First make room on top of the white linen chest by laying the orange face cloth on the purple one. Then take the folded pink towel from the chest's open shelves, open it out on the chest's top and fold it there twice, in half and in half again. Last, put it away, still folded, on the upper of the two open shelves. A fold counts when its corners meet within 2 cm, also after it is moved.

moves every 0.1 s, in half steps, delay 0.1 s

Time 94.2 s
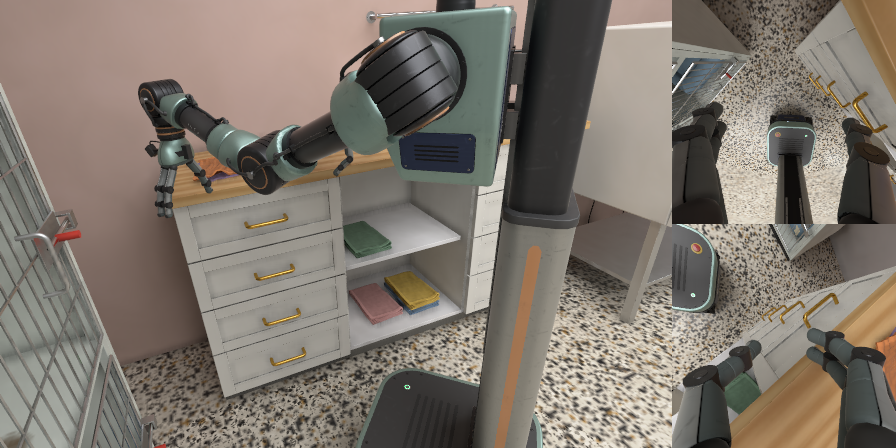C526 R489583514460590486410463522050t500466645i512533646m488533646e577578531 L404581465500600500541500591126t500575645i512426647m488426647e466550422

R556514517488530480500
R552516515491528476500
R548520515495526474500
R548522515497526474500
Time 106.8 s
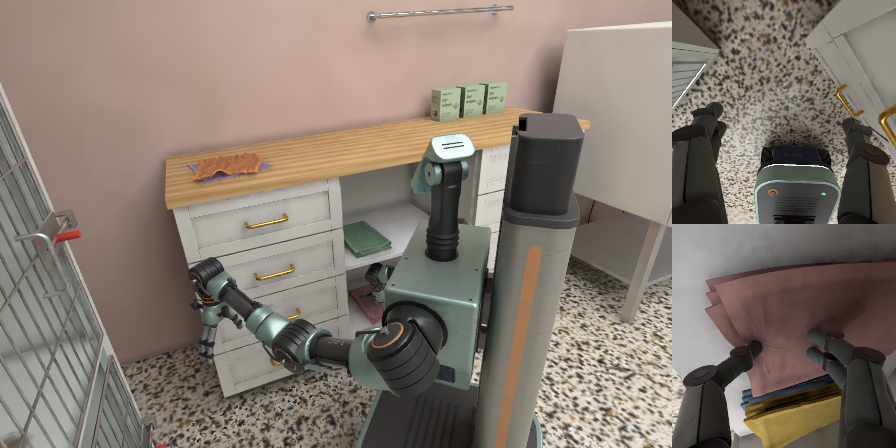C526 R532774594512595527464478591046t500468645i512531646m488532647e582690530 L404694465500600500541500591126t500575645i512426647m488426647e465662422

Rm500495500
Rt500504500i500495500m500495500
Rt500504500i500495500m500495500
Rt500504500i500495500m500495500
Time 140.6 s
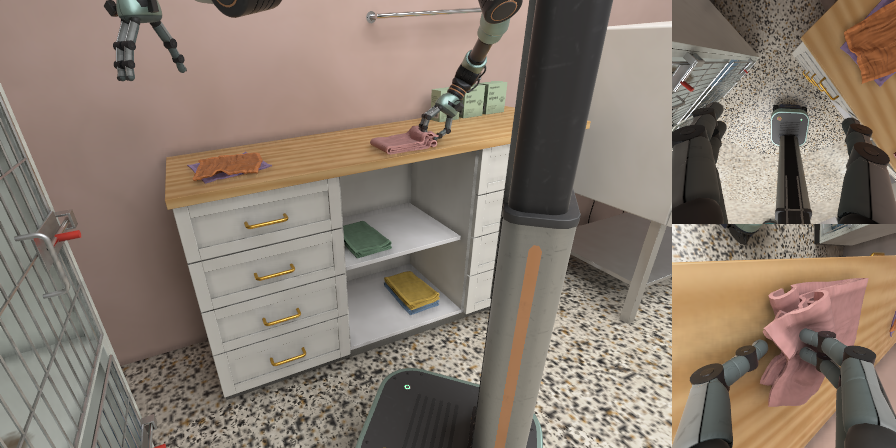C526 R577583590444581484422442477035t500473645i512525646m488525646e607484538 L404509465500600500541500591126t500575645i512426647m488426647e465477422

R498498492
R498498492t500504500i500495500m500496500
R498498490t500504500i500495500m500496500
R498500490t500504500i500495500m500496500
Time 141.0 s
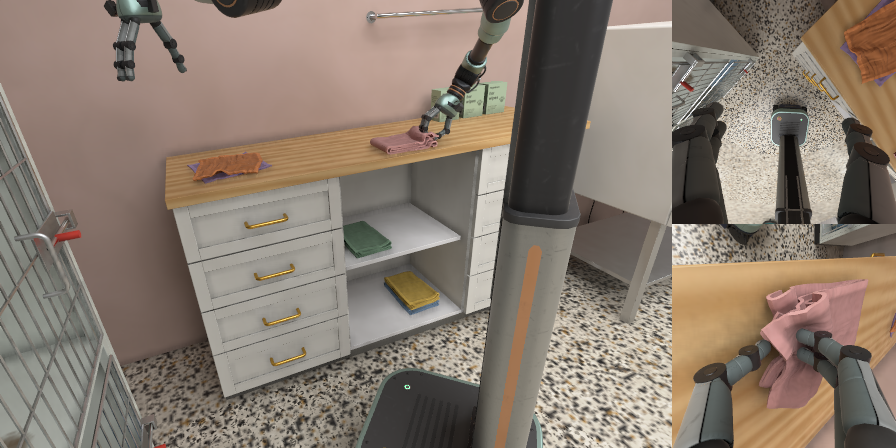C526 R577584589444581484422442477026t500478645i512520647m488521646e608483538 L404509465500600500541500591126t500575645i512426647m488426647e465477422

R498500492t500504500i500495500m500496500
R498498494t500504501i500495500m500496501
Rt500504501i500495500m500496501
R500496496t500504500i500494500m500496500
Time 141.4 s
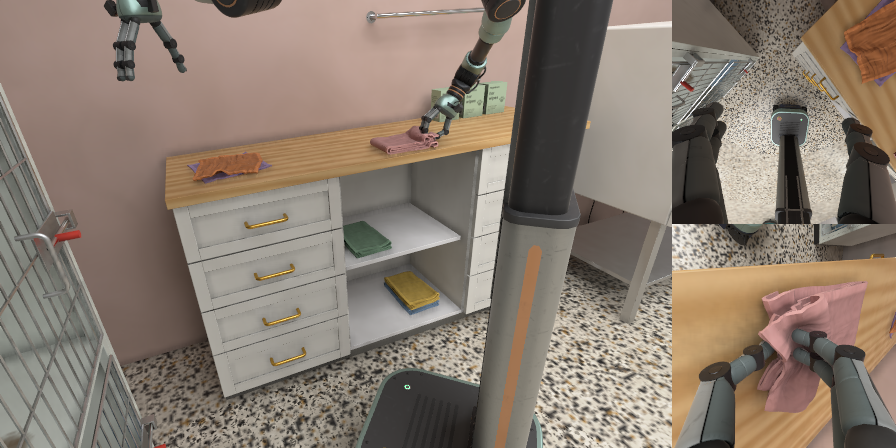C526 R576584588444581484422442478016t500482646i512516647m488517647e609483538 L404509465500600500541500591126t500575645i512426647m488426647e465477422

R500494496t500506500i500494500m500494500
R500492496t500506500i500493500m500494500
R500492496t500505500i500493499m500494500
Rt500506500i500492499m500494500
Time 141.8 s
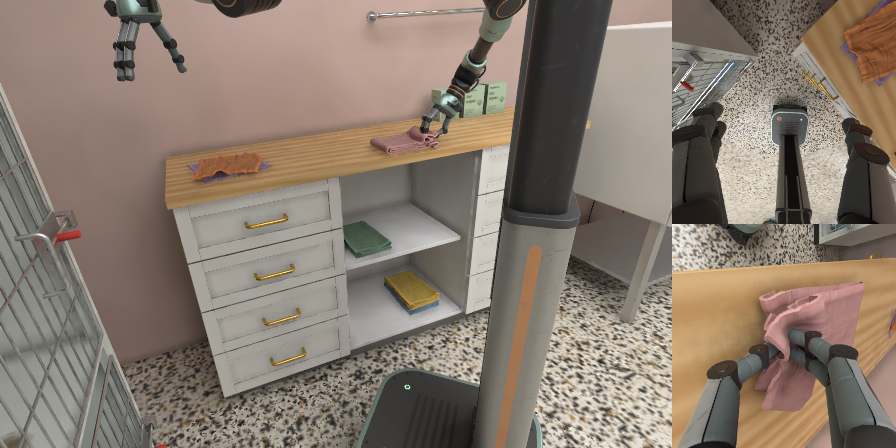C526 R576583588444581484422442478005t500488646i512511648m488511647e610481538 L404509465500600500541500591126t500575645i512426647m488426647e465477422

R500494498t500506500i500492499m500494500
Rt500507499i500492499m500493499
R500494496t500502499i500496498m500492499
R498490496498500500500t500510496i500490496m500493497
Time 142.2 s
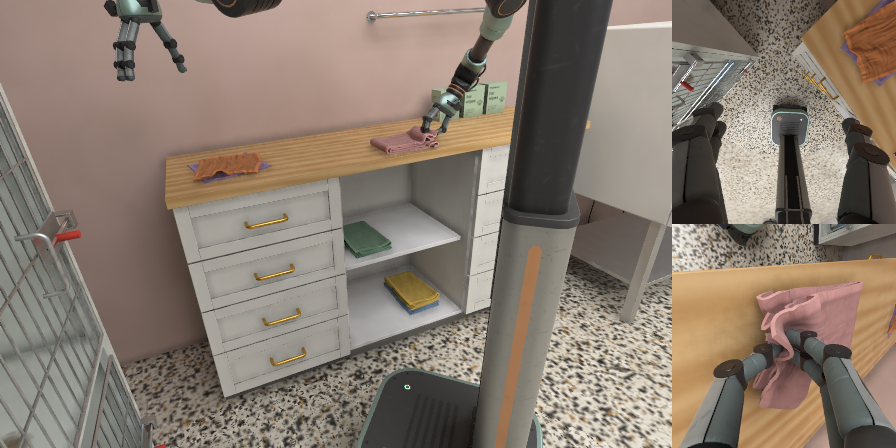C526 R576582588444581484422442477001t500490647i512509649m488507648e610480538 L404509465500600500541500591126t500575645i512426647m488426647e465477422

R494484496494498502500t500521489i500481491m500485492
R486472496488496504500t500531481i500474486m500478487
R482460496484496504500t500533478i500472484m500475485
R480454496482494504500m500476486
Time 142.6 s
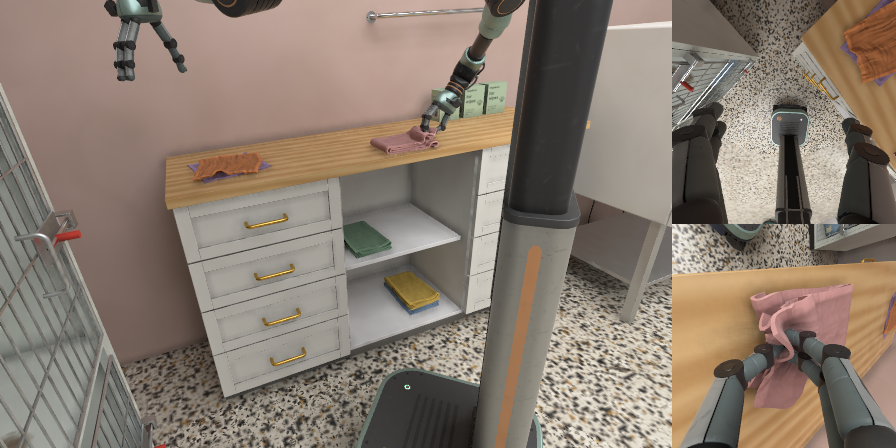C526 R574578587443579478423439480000t500492646i512507648m488505647e609479540 L404509465500600500541500591126t500575645i512426647m488426647e465477422

R478454496482494504500t500532479
R484466494486496504500
R492478496492498502500
R498488496
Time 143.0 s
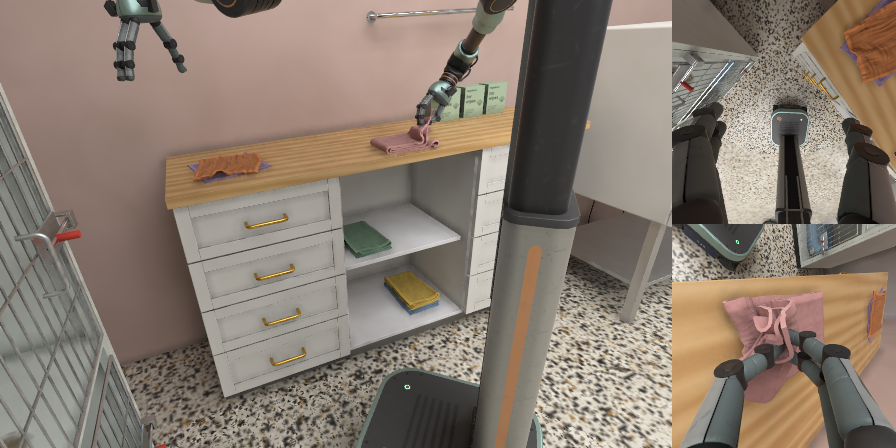C526 R570571587443575467425436485000t500492646i512507648m488505647e606478543 L404509465500600500541500591126t500575645i512426647m488426647e465477422

hold
hold
hold
R498494496496498498500
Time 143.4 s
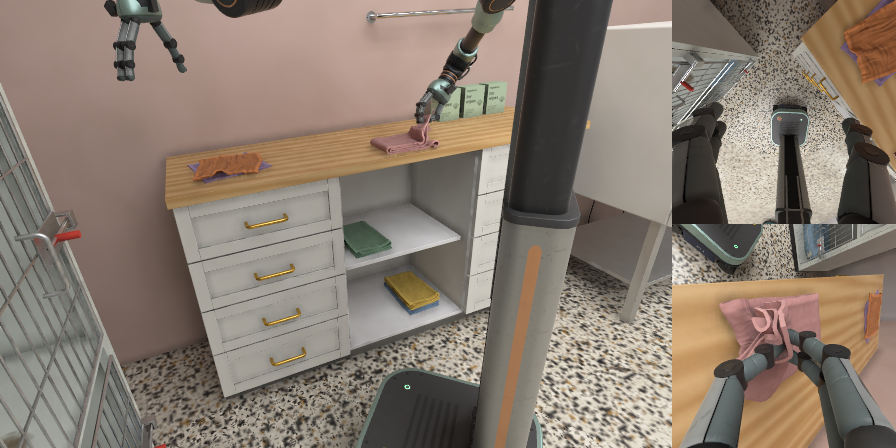C526 R570570587443575467425436485000t500492646i512507648m488505647e606478543 L404509465500600500541500591126t500575645i512426647m488426647e465477422

R496490496492496494500
R492486496488492486500
R488480496484488480500
R480476494483486474500
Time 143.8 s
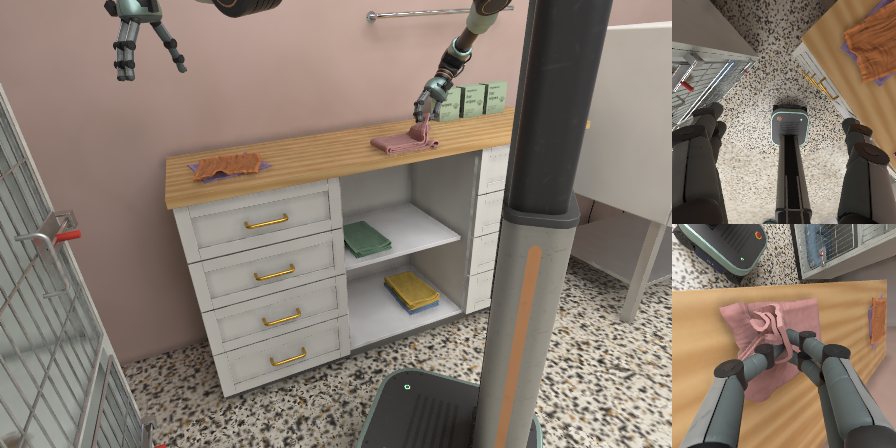C526 R568568587452576457420442486000t500492646i512507648m488505647e601479545 L404509465500600500541500591126t500575645i512426647m488426647e465477422

R476472491483486470500
R470466487487486468500
R466464485493484466500
R460460481501484466500
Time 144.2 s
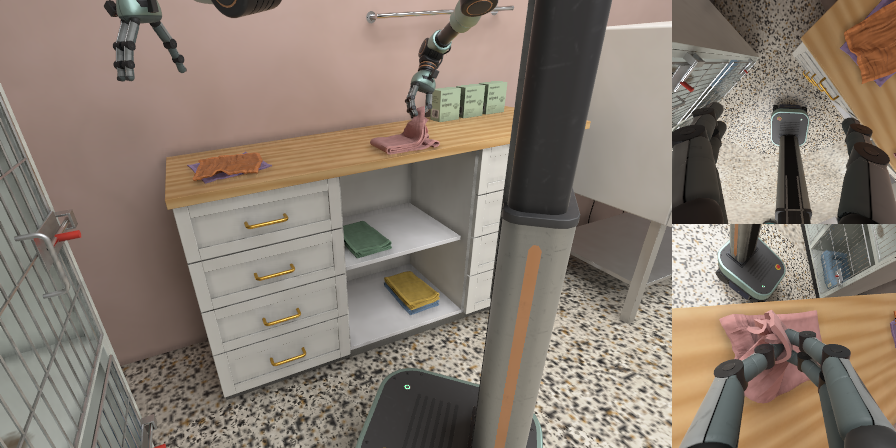C526 R562562585477581446410461481000t500492646i512507648m488504646e596478548 L404509465500600500541500591126t500575645i512426647m488426647e465477422

R456460479509486468500
R455462477511486470500
R456466479511488474500
R468476483508490482500
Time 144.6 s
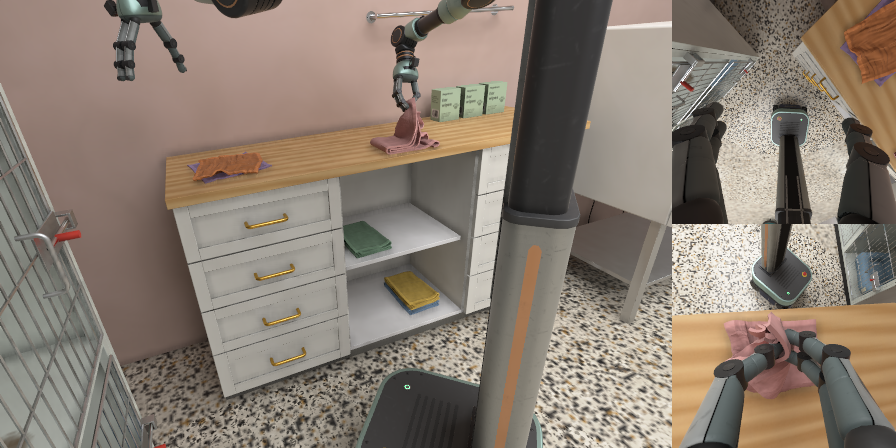C526 R553555581501587451406484470000t500492646i512507648m488504646e596475550 L404509465500600500541500591126t500575645i512426647m488426647e466477422

R480484488504494488500
R492492492
hold
R502496496500500500500
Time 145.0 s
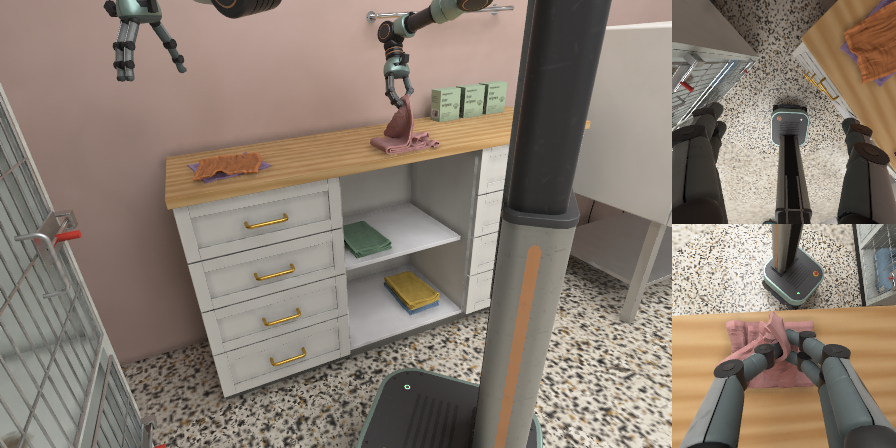C526 R550553580507588452406490467000t500492646i512507648m488504646e595476550 L404509465500600500541500591126t500575645i512426647m488426647e466477422

hold
hold
hold
hold
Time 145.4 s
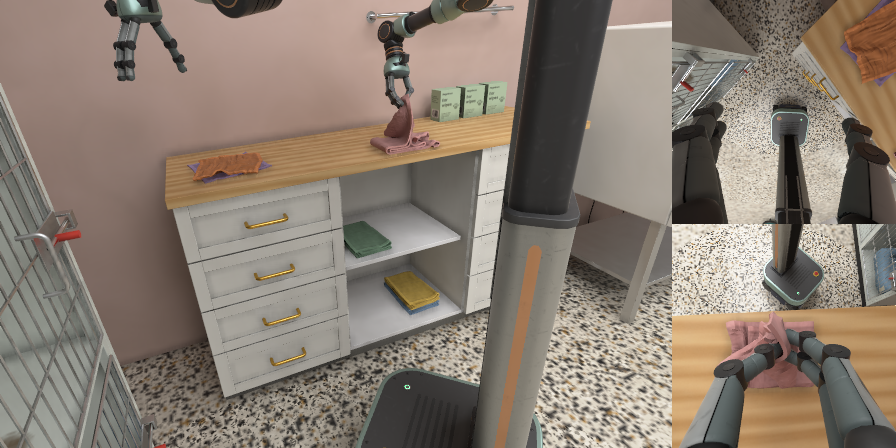C526 R550553580507588452406490467000t500492646i512507648m488504646e595476550 L404509465500600500541500591126t500575645i512426647m488426647e466477422

hold
hold
R496492494504500496500
R488488490506502492500
R472480483512506484500
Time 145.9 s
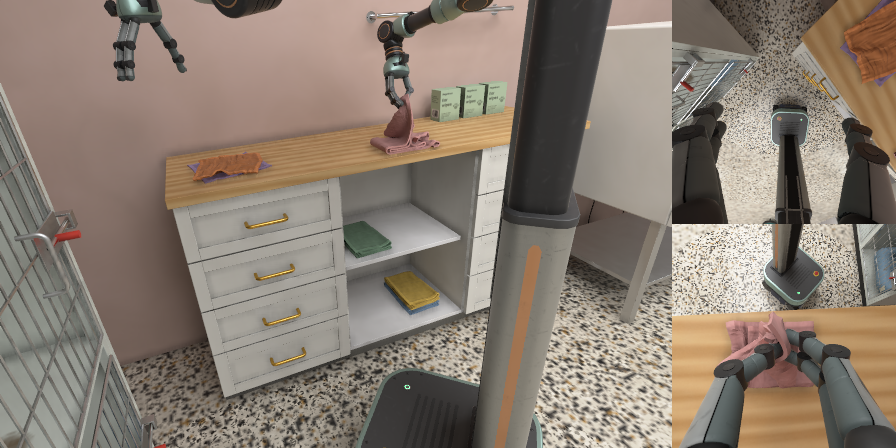C526 R549552580509588454406492467000t500492646i512507648m488504646e595476550 L404509465500600500541500591126t500575645i512426647m488426647e466477422

R458472479516510480500
R449464475522514481500
R441462471524520481500
R441460471524524485500
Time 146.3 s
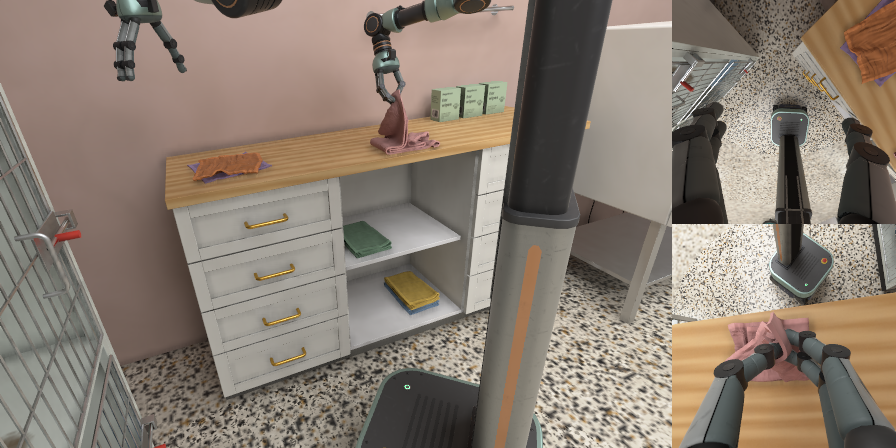C526 R540547576518592465404509475000t500492646i512506647m488504646e592479549 L404509465500600500541500591126t500575645i512426647m488426647e466477422

R441462473524528491500
R441464473524528495500
R437470469526528499500
R427486464530522503500
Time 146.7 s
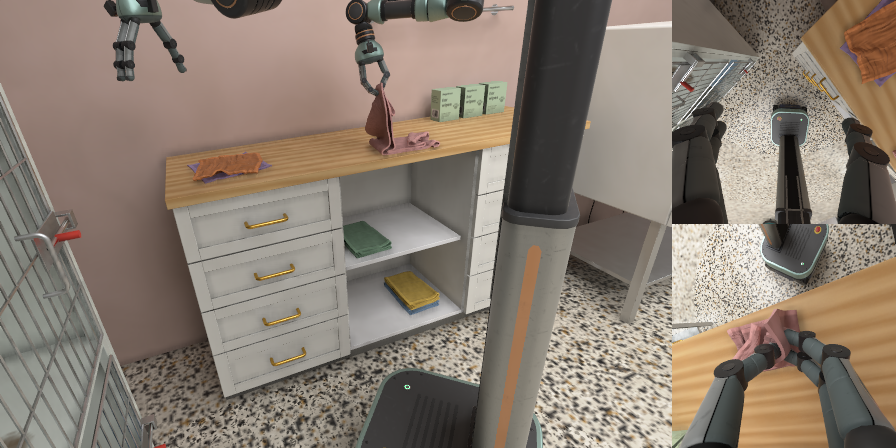C526 R526539571518596479402518497000t500492646i512506647m488504646e586485547 L404509465500600500541500591126t500575645i512426647m488426647e466477422

R419506458532516505500
R415524454534510509500
R415540454536508511500
R421552456532506509500
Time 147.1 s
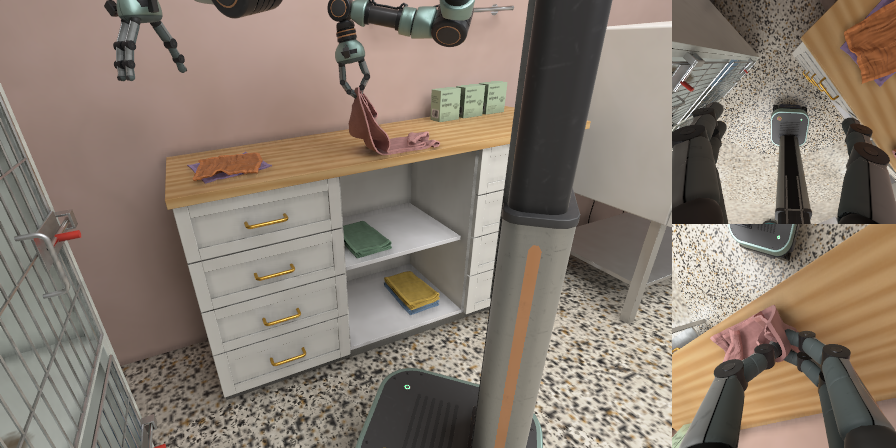C526 R506544562511599504401511513000t500492646i512506647m488504646e573504533 L404509465500600500541500591126t500575645i512426647m488426647e466477422

R425558456526504507500
R433554458520500504500
R443546465512498500500
R451544471504494498500
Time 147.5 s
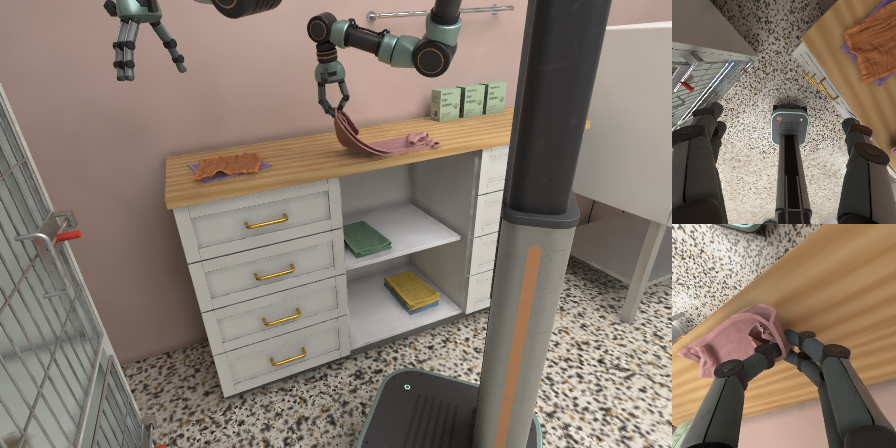C526 R492554555508598517401506516000t500492646i512506647m488504646e558515513 L404509465500600500541500591126t500575645i512426647m488426647e466477422

R457540475500490496500
R461540477500484492500
R461540477498480490500
R463542475494476490500
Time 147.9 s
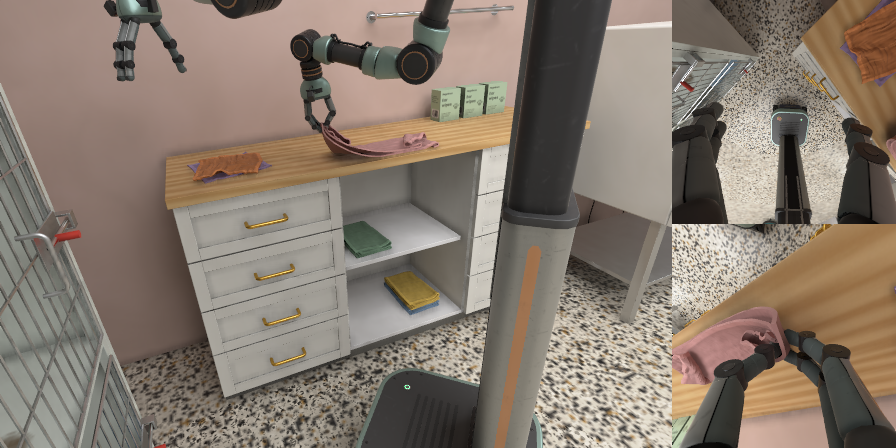C526 R483564550512598518401511507000t500492646i512506647m488504646e546516504 L404509465500600500541500591126t500575645i512426647m488426647e466477422

R463544473492472488500
R465542475490470486500
R466542479488468486500
R472540481488470488500
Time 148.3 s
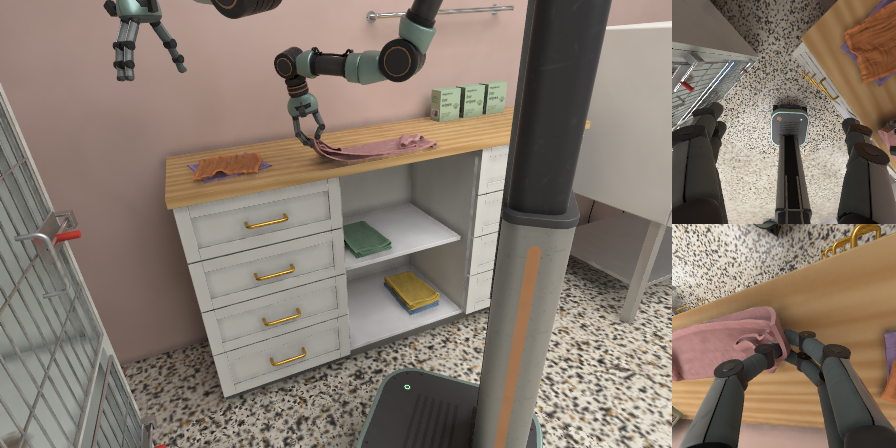C526 R474574545518597514403520485000t500492646i512506647m488504646e534512502 L404509465500600500541500591126t500575645i512426647m488426647e466477422

R478534482486474490500
R484522488490482492500
R492512492494488496500
R498504494496494498500
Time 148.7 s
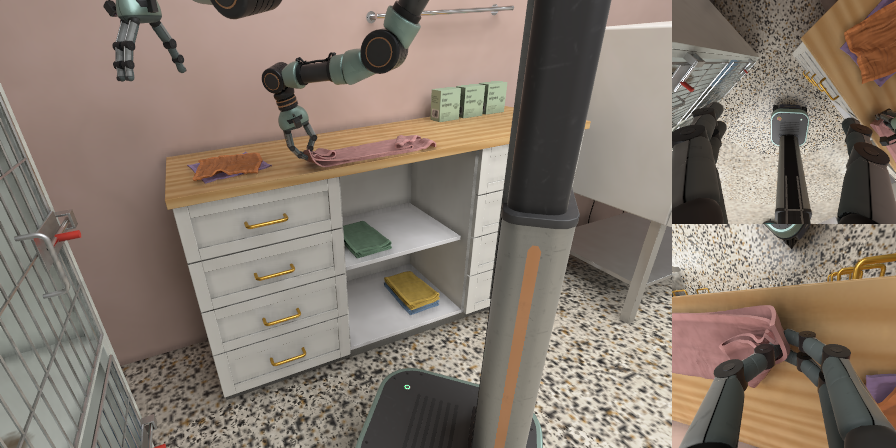C526 R470581542524597510409526467000t500492646i512506647m488504646e527508502 L404509465500600500541500591126t500575645i512426647m488426647e466478422

hold
hold
hold
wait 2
R502498502
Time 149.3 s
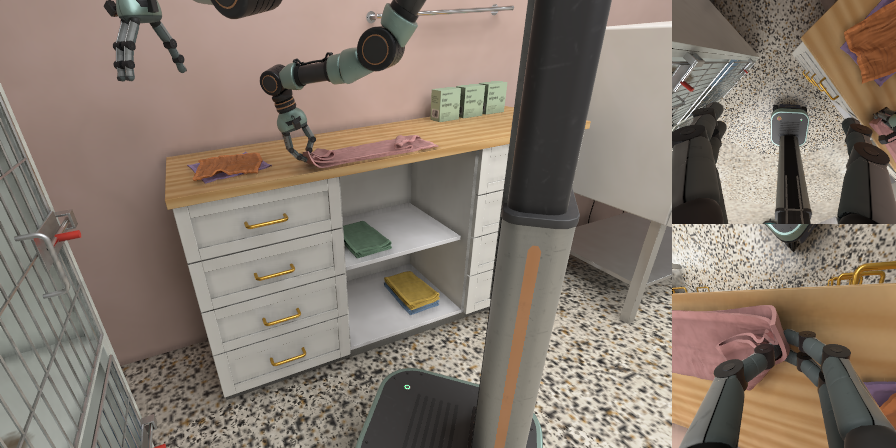C526 R470581541524597509410526465000t500492646i512506647m488504646e526508503 L404509465500600500541500591126t500575645i512426647m488426647e466477422

hold
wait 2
Rt500528482i500477487m500481489
Rt500511492i500493494m500496495
Rt500491499i500511499m500513500
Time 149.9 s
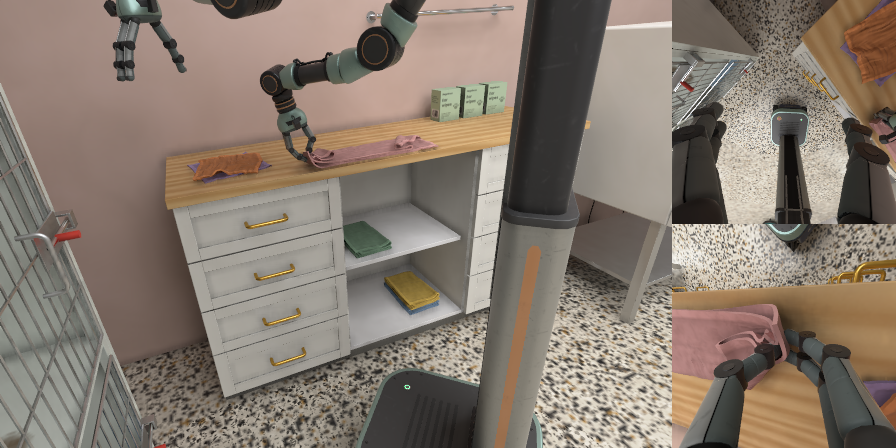C526 R470581542524597509410526465000t500492646i512507647m488504646e526508503 L404509465500600500541500591126t500575645i512426647m488426647e466477422

Rt500484500i500517500m500519501
Rt500482501i500518501m500521502
Rt500489501i500510501m500512501
Rt500496500i500503500m500504500
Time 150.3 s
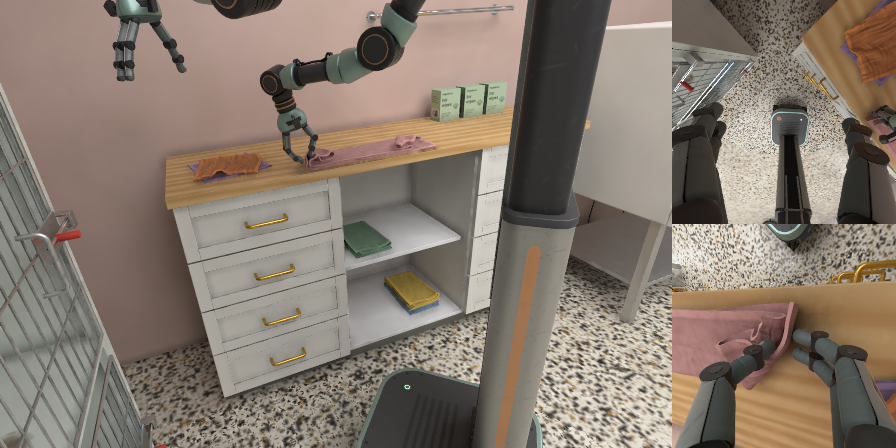C526 R470581542524597509410526465029t500476645i512523647m488523647e526508503 L404509465500600500541500591126t500575645i512426647m488426647e466477422

hold
Rt500501500m500499500
hold
R500498496500500502500
R494502494498500506500
R486504492498500510500
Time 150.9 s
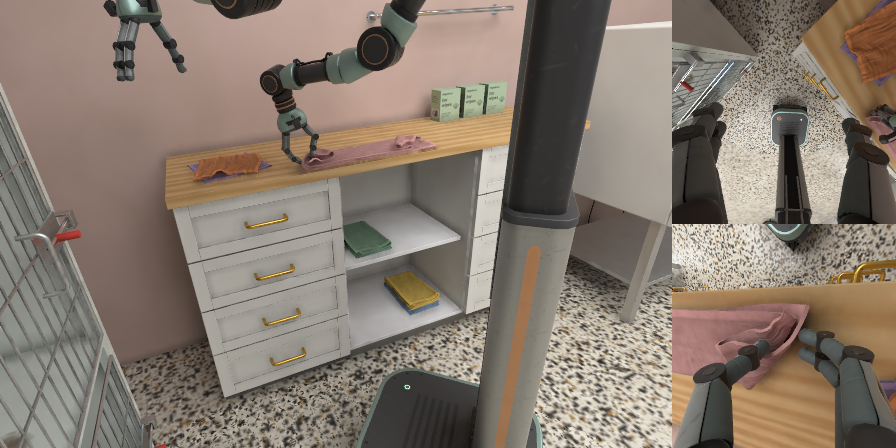C526 R469581542523597509410525465031t500475646i512524647m488524647e527508503 L404509465500600500541500591126t500575645i512426647m488426647e466477422

R480506490496500514500
R472506487494500516500
R468504485494500516500
R466500485496502516500
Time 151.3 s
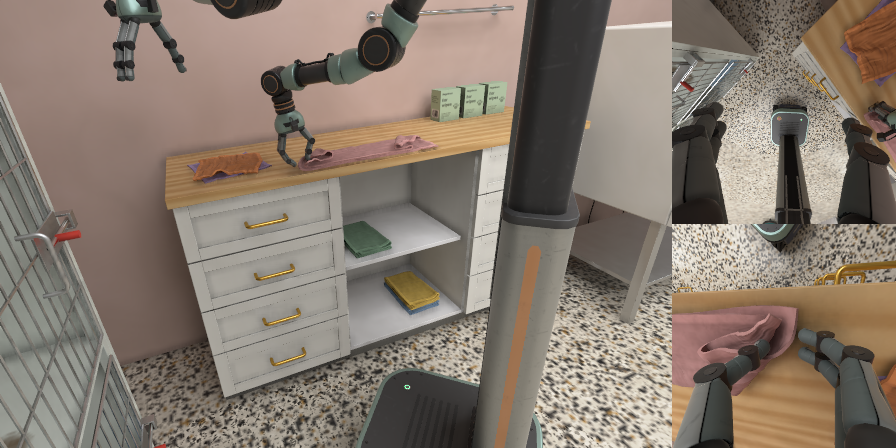C526 R463583540513599505408514464031t500475646i512524647m488524647e526508503 L404509465500600500541500591126t500575645i512426647m488426647e466477422

R472492487496502516500
R484468494500508514500
R500434502504518512500
R516424510508526510500
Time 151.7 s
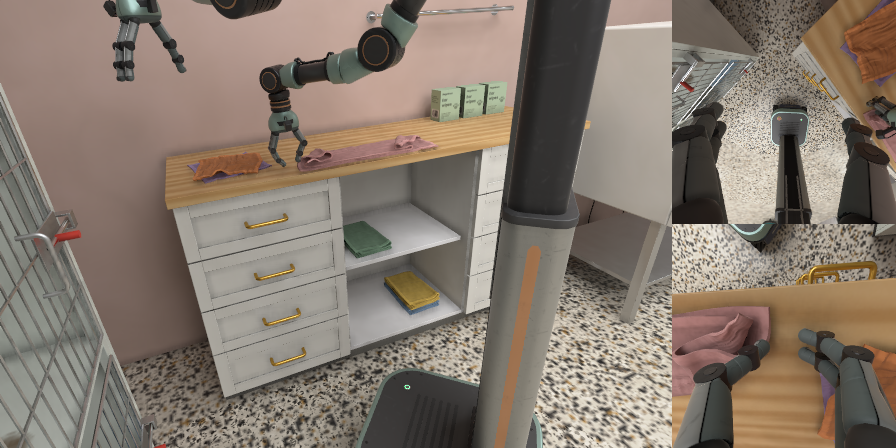C526 R458579538503600503405504469031t500476646i512524647m488524647e529510502 L404509465500600500541500591126t500575645i512426647m488426647e466477422

R528438517508532510500
R538460521508534508500
R549472527506536506500
R553482527504534506500
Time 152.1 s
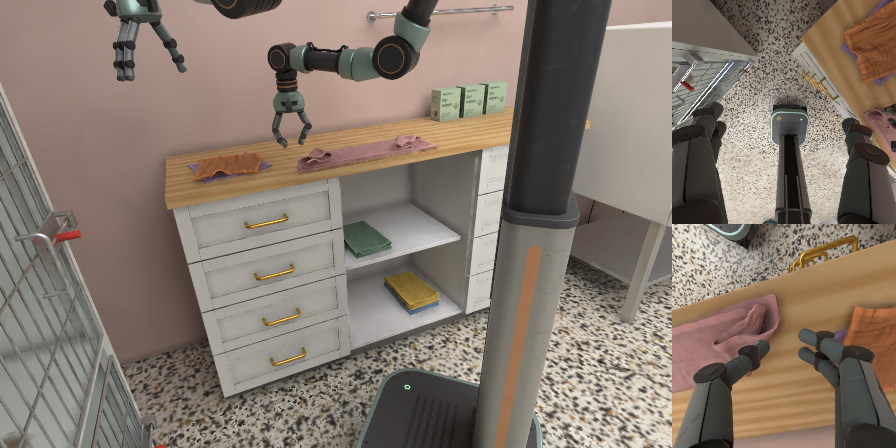C526 R464567542497600509400497492031t500476646i512524647m488524647e540514503 L404509465500600500541500591126t500575645i512426647m488426647e466477422

R553488527504530506500
R546492521504524504500
R532494515504516502500
R518496506502508502500
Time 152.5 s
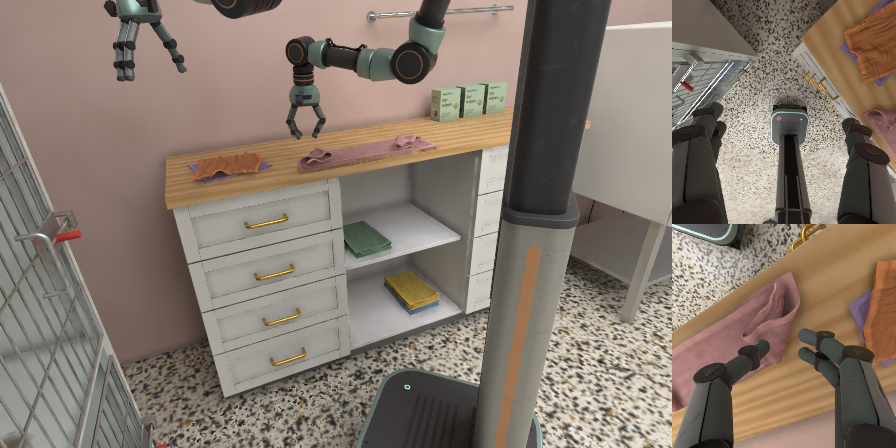C526 R474565548495599512401494513031t500476646i512524647m488524647e549516506 L404509465500600500541500591126t500575645i512426647m488426647e466477422

hold
hold
R500498498
hold
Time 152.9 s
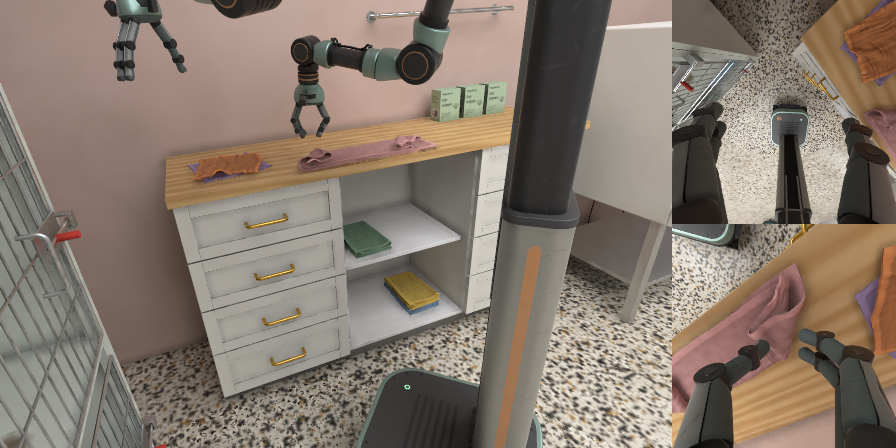C526 R475565548495599513401493515031t500476646i512524647m488524647e550516507 L404509465500600500541500591126t500575645i512426647m488426647e466477422

R500498496500502500500t500503499i500498499m500498499
R500498490498506500500t500511497i500491498m500491498
R496496478494512502500t500503499i500498499m500498499
R493496466490520502500t500511497i500491498m500491498
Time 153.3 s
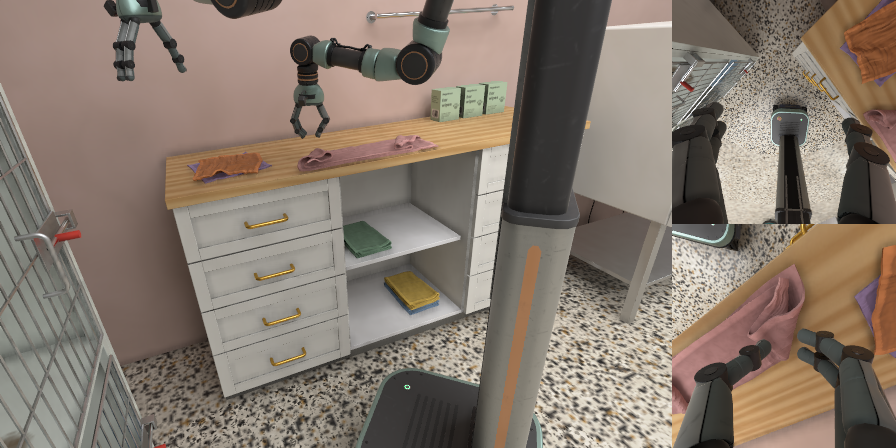C526 R475565547495599512402493518021t500482644i512519646m488519646e550516506 L404509465500600500541500591126t500575645i512426647m488426647e466477422

R493496460488524502500t500497501i500502501m500502501
R493498458488526500500t500504499i500497499m500496499
R493498464490522500500t500494502i500503501m500503501
R495498474494516500500i500502501m500503501
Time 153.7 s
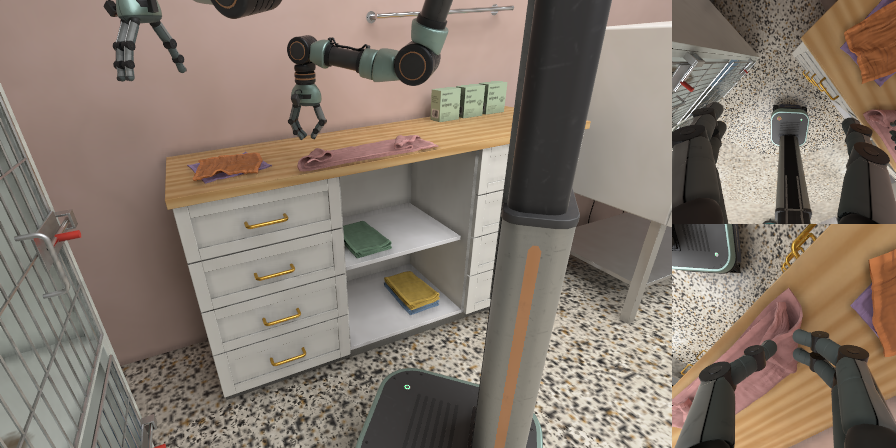C526 R473565538496600503407495537016t500484644i512517645m488517645e547517503 L404509465500600500541500591126t500575645i512426647m488426647e466477422

R500498486496508500500
Rt500498501
R502498498
hold
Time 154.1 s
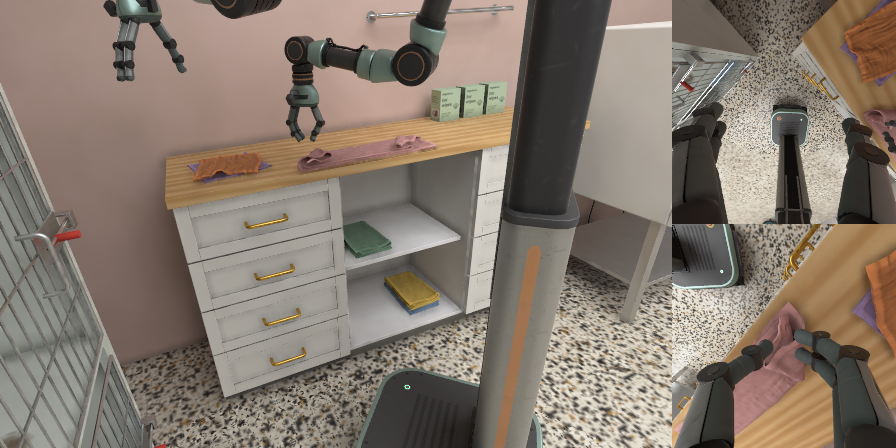C526 R473565537496600502409496541024t500479646i512519646m488520646e547517502 L404509465500600500541500591126t500575645i512426647m488426647e466477422

hold
R500502498 L502502496
R502514498e496516502 L502516496e496514500
R502532498e498534500 L502534498e496532500
R502546498e498544500 L502546498e498542500
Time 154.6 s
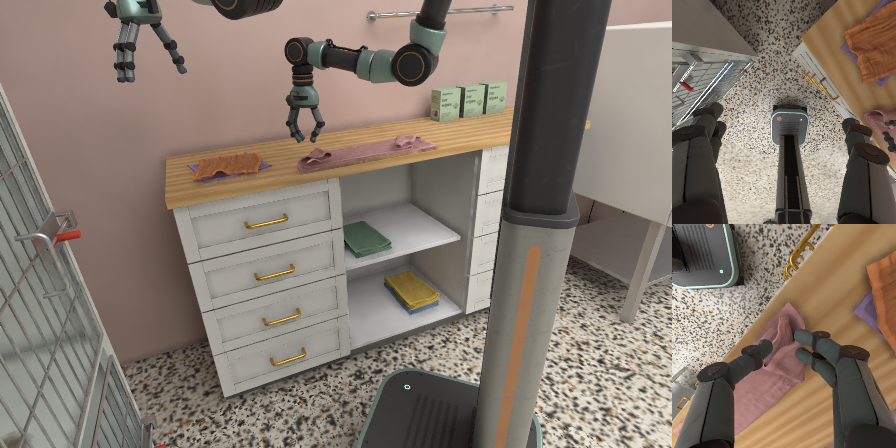C526 R473568537496600502409496540024t500479646i512519646m488520646e547521502 L404512465500600500541500591126t500575645i512426647m488426647e466481422

R500546498e496540500 L502546498e498540498
R500542498e498540500 L502544498e498540498
R502534498e498540502 L502536496e496536500
R502522498e496534502 L502520496e494528500
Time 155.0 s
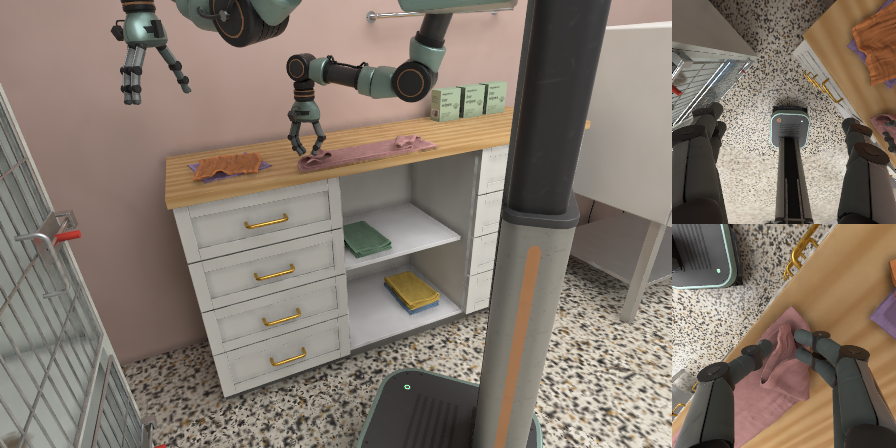C526 R473578537496600502409496540024t500479646i512519646m488520646e547530502 L404522465500600500541500591126t500575645i512426647m488426647e466491422

R502506498
L502498498
hold
hold
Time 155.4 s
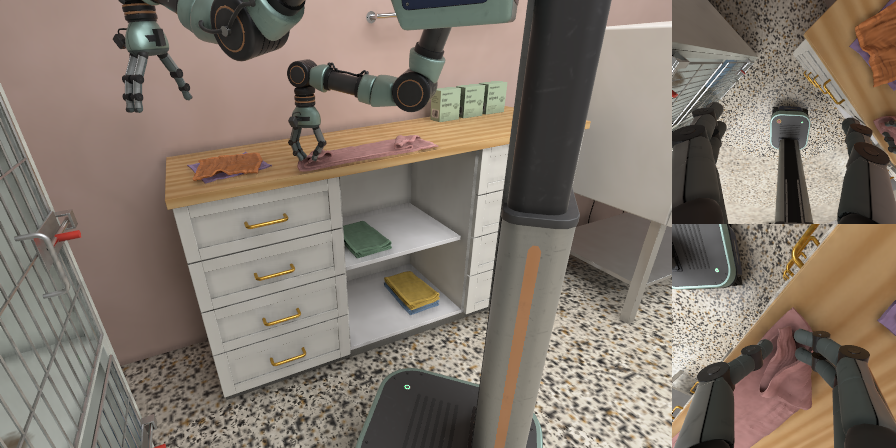C526 R473580537496600502409496540024t500479646i512519646m488520646e547532502 L404524465500600500541500591126t500575645i512426647m488426647e466492422

hold
R502506498
R500514498
R502518498
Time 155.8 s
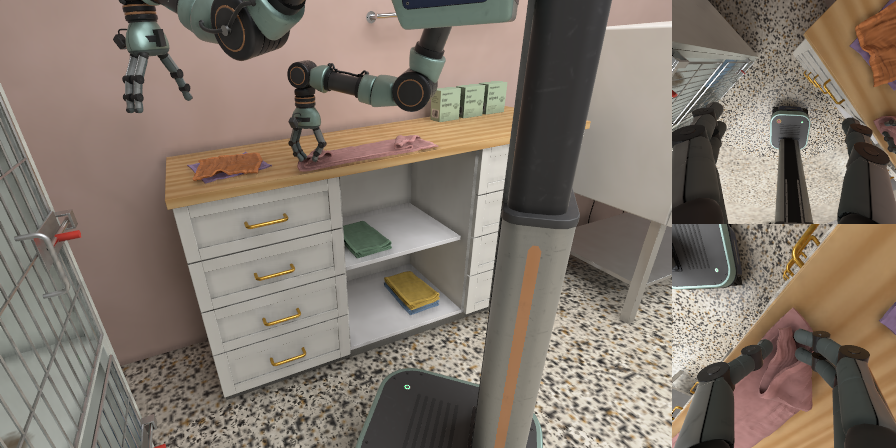C526 R473582537496600502409496540024t500479646i512519646m488520646e547532502 L404524465500600500541500591126t500575645i512426647m488426647e466492422

R500516498
hold
R502500498
R502498498
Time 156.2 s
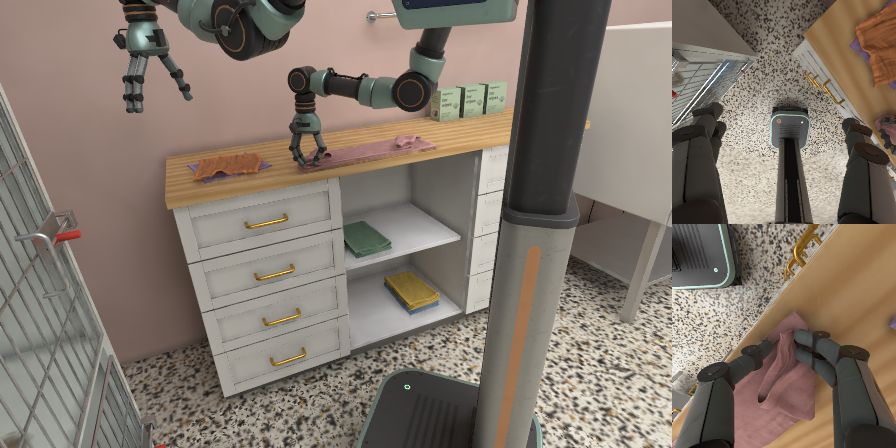C526 R473584537496600502409496540024t500479646i512519646m488520646e547532501 L404524465500600500541500591126t500575645i512426647m488426647e466492422

hold
Rt500504500i500497500m500497500
Rt500505500i500496500m500496500
Rt500505500i500496500m500496500
Rt500505500i500496500m500496500
Rt500505500i500496500m500496500
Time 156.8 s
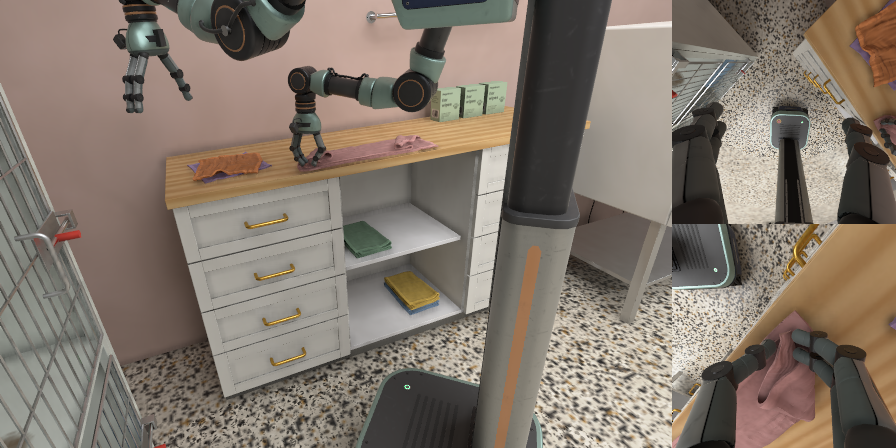C526 R473584537496600502409496540015t500484646i512516646m488516646e547532501 L404524465500600500541500591126t500575645i512426647m488426647e466492422

Rt500505500i500496500m500496500
Rt500505500i500496500m500496500
Rt500505500i500496500m500495500
Rt500505500i500496500m500495500
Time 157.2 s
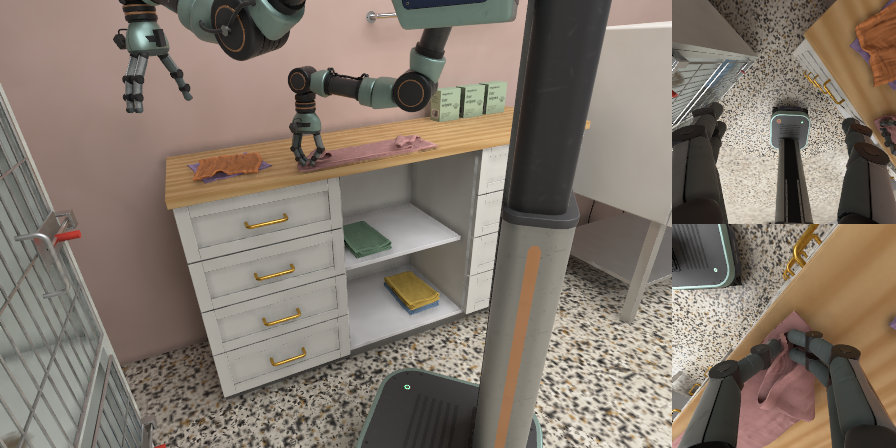C526 R473584537496600502409496540005t500490646i512511646m488512647e547532501 L404524465500600500541500591126t500575645i512426647m488426647e466492422

Rt500506500i500495500m500495500
Rt500506500i500495500m500494500
Rt500507499i500494500m500493499
Rt500502498i500493499m500492499
Rt500502498i500492499m500492499
